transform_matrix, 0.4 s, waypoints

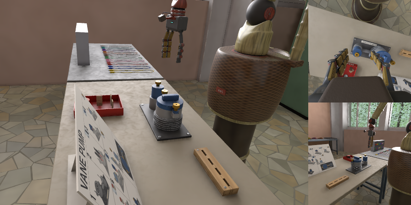R 431 -135 274, 2 -1 -100, 0 100 -1, 80. Base. Camera 1084 655 515, -53 -73 -43, -83 56 7
matrix: -1.000 -0.003 0.019 0.431 -0.003 1.000 -0.007 -0.135 -0.019 -0.007 -1.000 0.274; gripper: 0.080
base: 0.000 0.000 0.000

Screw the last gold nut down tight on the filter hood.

matrix: -1.000 -0.003 0.010 0.409 -0.003 1.000 -0.005 -0.127 -0.010 -0.005 -1.000 0.291; gripper: 0.132
